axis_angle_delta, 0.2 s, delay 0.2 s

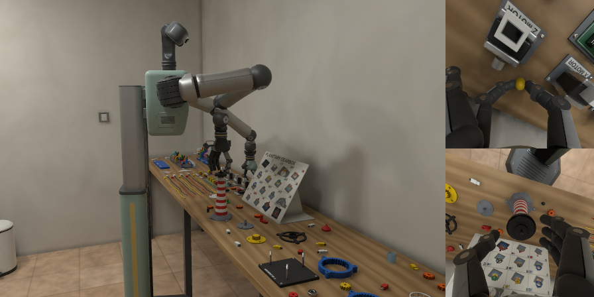R 284 6 238, 0 -1 -100, -57 82 0, 74, tips 0 -45 145, 23 43 147, 0 46 147, -23 43 147. L 524 580 22, 0 -1 -100, -72 70 0, 12, tips 0 16 144, 23 -97 134, 0 -13 146, -23 -97 134. Base. Camera 122 -1697 602, 10 98 -15, 99 -10 -1

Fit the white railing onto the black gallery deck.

right position: 2.2 -4.5 3.3; rotation: -0.29 0.68 0.67 0.1; gripper: 7.3; thumb: 0.0 -0.1 0.0; index: 0.0 0.1 0.0; middle: 0.0 -0.2 0.0; ring: 0.0 0.1 0.0
left position: -0.1 -0.1 3.6; rotation: -0.02 -0.01 -1.00 1.5; gripper: 0.0; thumb: 0.0 -1.6 -0.6; index: 0.0 1.0 0.7; middle: 0.0 2.4 -1.2; ring: 0.0 0.9 0.6
base: 0.0 0.0 0.0
